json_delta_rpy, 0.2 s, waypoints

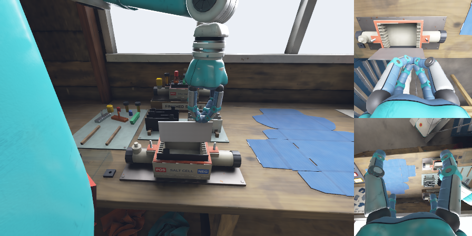R 417 29 481, 0 0 -100, 0 100 0, 126, tips 0 -73 123, 72 0 123, 0 72 123, -72 0 123. L 357 272 169, 0 0 -100, 100 7 0, 0, tips 0 6 122, 6 0 122, 0 -6 123, -6 0 123. Base. Head 53 28. Camera 131 73 323, 54 70 -47, 79 -61 0

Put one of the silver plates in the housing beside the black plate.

{"right": {"position": {"x": 0.6, "y": -0.1, "z": -0.2}, "rotation": {"roll": 0.0, "pitch": 0.1, "yaw": 0.0}, "middle": {"middle_x": 0.0, "middle_y": -0.1, "middle_z": 0.0}}, "left": {"position": {"x": -9.7, "y": -4.9, "z": -20.0}, "rotation": {"roll": -0.1, "pitch": 0.4, "yaw": 0.0}, "thumb": {"thumb_x": 0.0, "thumb_y": -24.3, "thumb_z": -19.6}, "index": {"index_x": -32.0, "index_y": 0.0, "index_z": -30.0}, "middle": {"middle_x": 0.0, "middle_y": 34.3, "middle_z": -32.6}, "ring": {"ring_x": 34.4, "ring_y": 0.0, "ring_z": -32.6}}, "base": {"forward": -0.3, "left": 0.0, "turn_left": 0.0}}
